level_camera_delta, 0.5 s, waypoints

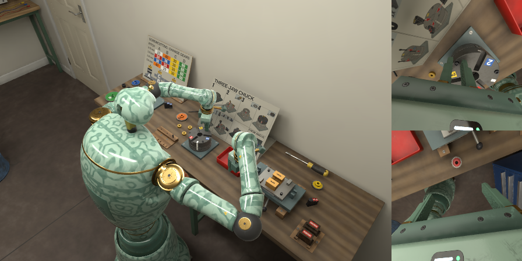R 149 999 722, 0 100 -1, 61 0 -80, 104. L 25 1112 1134, -1 100 0, -24 0 -97, 18. Base. Camera 1212, -2 71 71, 100 3 0

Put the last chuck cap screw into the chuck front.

R500500500 L466472500500541499500 B500500500
